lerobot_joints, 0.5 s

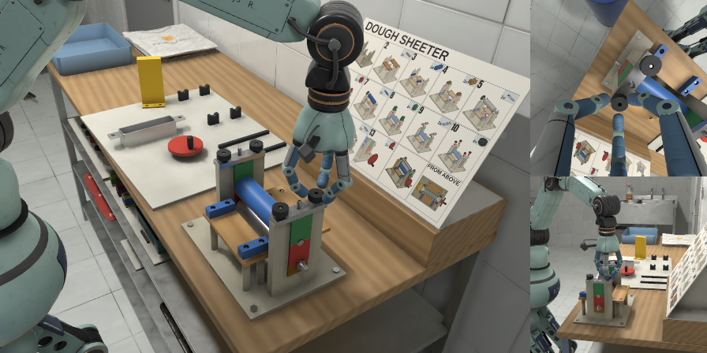R joints 40 31 73 5 71 -137, 437 -367 213, -1 0 -100, -8 100 1, 30, tips 0 -23 146, 20 11 146, -20 11 146. Torso joints 280. Base. Camera 16 -847 660, 46 69 -56, 84 -54 2
{"j1.pos": 40.3, "j2.pos": 30.7, "j3.pos": 73.0, "j4.pos": 5.1, "j5.pos": 71.2, "j6.pos": -136.6, "grip.pos": 21, "thumb_x.pos": 0.0, "thumb_y.pos": -22.9, "thumb_z.pos": 146.5, "index_x.pos": 20.1, "index_y.pos": 11.0, "index_z.pos": 146.2, "middle_x.pos": -20.1, "middle_y.pos": 11.2, "middle_z.pos": 146.4, "t1.pos": 280.0, "forward.pos": 0.0, "left.pos": 0.0, "turn_left.pos": 0.0}

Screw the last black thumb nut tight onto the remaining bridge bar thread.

{"j1.pos": 40.2, "j2.pos": 31.3, "j3.pos": 73.3, "j4.pos": 5.0, "j5.pos": 70.5, "j6.pos": -165.6, "grip.pos": 14, "thumb_x.pos": 0.0, "thumb_y.pos": -15.3, "thumb_z.pos": 146.5, "index_x.pos": 17.8, "index_y.pos": 10.1, "index_z.pos": 146.3, "middle_x.pos": -17.3, "middle_y.pos": 10.1, "middle_z.pos": 146.6, "t1.pos": 280.0, "forward.pos": 0.0, "left.pos": 0.2, "turn_left.pos": 0.0}
